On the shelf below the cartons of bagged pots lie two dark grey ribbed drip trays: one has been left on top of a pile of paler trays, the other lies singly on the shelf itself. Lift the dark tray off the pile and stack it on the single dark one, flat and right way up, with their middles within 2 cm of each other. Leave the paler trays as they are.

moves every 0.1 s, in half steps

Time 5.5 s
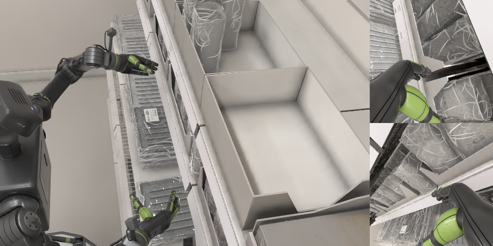C544 R497738424480514597598511518096t515488623i521606624m504606625r487607622l472604602e453799359 L488725557595523478490457410096t515512623i521394624m504394625r487393622l472396602e404754585

R498498499 L498498499t500499500i500501500m500501500r500501500l500501500
L487514501510506500500t500489501i500512501m500512500r500512500l500509505
L469538505527516497500i500513501l500508504
L459554506543524498500t500486501i500513501m500512500r500512500
L458560500557528503500t500494500i500505500m500505500r500505500l501504502
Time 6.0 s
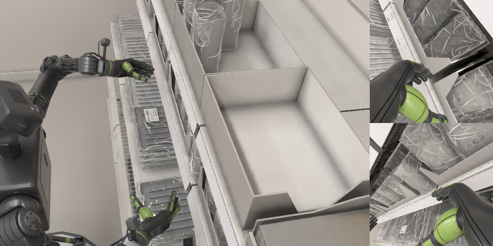C544 R497738424480514597598511518096t515488623i521606624m504606625r487607622l472604602e453799359 L484732557593527473480475405079t515500624i521408626m504406625r487405622l472405607e387755588

L467560494563532508500t500495500i500503500m500505500r500505500l500503501
L477562491564534511500t500494500i500502500m500502500
R501500498 L486562492561538511500t500484500i500508500m500505500
L491564496557542509500t499500500i500501500m500501500
L493566500554546507500t500504500i500498500l500501500e443460477
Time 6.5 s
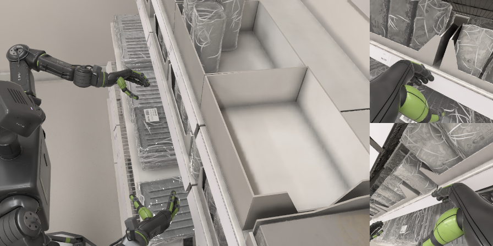C544 R497738424480514597598511518096t515488623i521606624m504606625r487607622l472604602e453799359 L477752555577553465445529421061t515489625i521414626m504412625r488410622l472409608e359740584

L494568501549552503500e461474482
L493568503546556501500l500500501
L492570501541560497500l500499500
L488570499536562494500
L483568496531564490500
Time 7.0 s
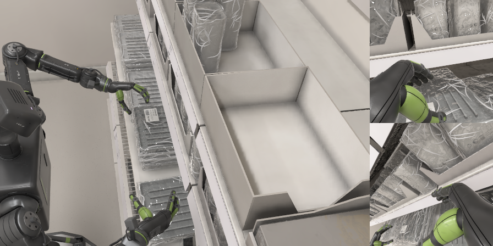C544 R497738424480514597598511518096t515488623i521606624m504606625r487607622l472604602e453799359 L474772555557567453418553477069t515495625i521411626m504411625r487410622l472408608e354737582

L479566495530564489500
L477566494531564488500
L479564495531560488500
L487556498529554486500
L494546498528544485500
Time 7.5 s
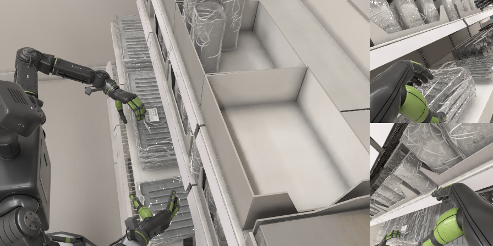C544 R497738424480514597598511518096t515488623i521606624m504606625r487607622l472604602e453799359 L468789555538576448430561538069t515495625i521411626m504411625r487410622l472408608e364745586

L501534498524534487500
L503520500516520492500
L501506498508508496500
hold
hold
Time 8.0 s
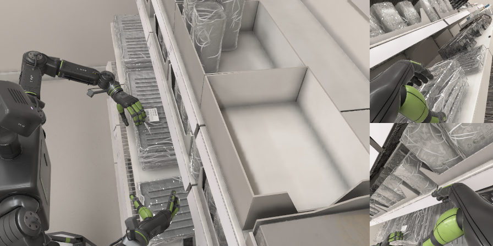C544 R497738424480514597598511518096t515488623i521606624m504606625r487607622l472604602e453799359 L469793555536579451440560552069t515495625i521411626m504411625r487410622l472408608e368750587

L500498500
hold
hold
L500502497
L500508497
L500510500
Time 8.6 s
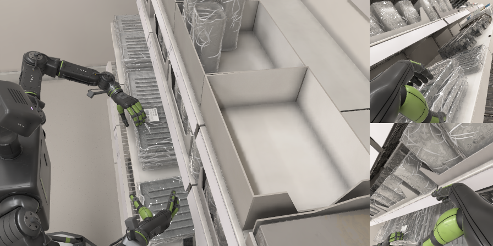C544 R497738424480514597598511518096t515488623i521606624m504606625r487607622l472604602e453799359 L469794555536579451440560552069t515495625i521411626m504411625r487410622l472408608e368750587

L500510500
L500510497
L500510497
L500496500
hold
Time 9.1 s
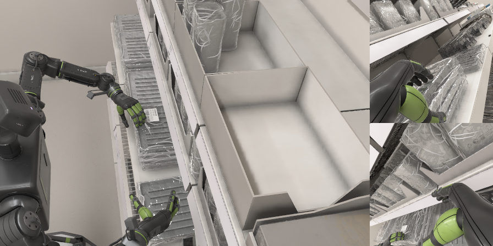C544 R497738424480514597598511518096t515488623i521606624m504606625r487607622l472604602e453799359 L469795555537579451440561552070t515495625i521410626m504410625r487410622l472408608e369750587

Lm500502500
L500500497
hold
hold
L498514496491500491500
L495528494484498481500
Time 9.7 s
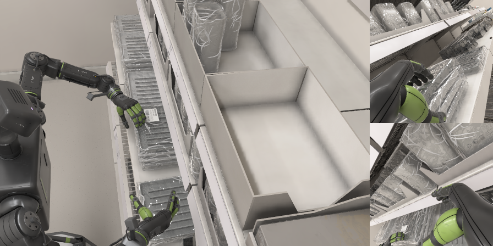C544 R497738424480514597598511518096t515488623i521606624m504606625r487607622l472604602e453799359 L469796554541574447443566549071t515495625i521410626m504408625r487410622l472408608e369751587

L486526492486498485500
L477518491493498493500m500505501
L466514489498498496500i500504500m500507501r500503500
L456512489497500498500m501509500r500504500
L455512488497500498500i500506500m501510500r501505500
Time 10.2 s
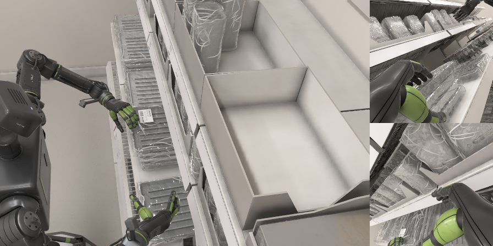C544 R497738424480514597598511518096t515488623i521606624m504606625r487607622l472604602e453799359 L461798552549566443448575542073t515495625i521408625m504406625r487408621l472408608e366748586

L459510488496500495500m501511500
L475496490489500487500i501506500m501511500r501505501
L490484493484498481500i501506501m501511500r500505501
L500486497488498486500r500501500
L501492498i500498500m500499500r500498500
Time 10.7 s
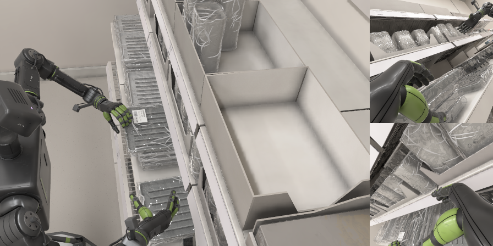C544 R497738424480514597598511518096t515488623i521606624m504606625r487607622l472604602e453799360 L458796551557554438457584534064t515495625i522414626m505418625r488413622l472408608e364746586

Lm499495500
L500496497500500500500m499494500
hold
L500500500500498497500t500496500i500505500m500505500r500504500l500506501
L501502506495492489500m500505500l500508501
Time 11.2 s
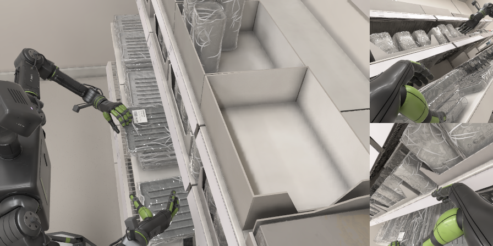C544 R497738424480514597598511518096t515488623i521606624m504606625r487607622l472604602e453799359 L458796551559552438458585532064t515494625i521414625m504415625r488412622l472412609e364746586

L499504512489484480500t500496500i500506500m500505500r500504500
L498504516488480475500t500496500i500505500m500505500r500504500l500505500
L499502519488478475500t500496500i500505500m500505500r500505500l500504500
L500500517488478475500t500496500i500505500m500505500l500504500
L501502516488478475500t500496500i500505500m500505500r500505500l500505500
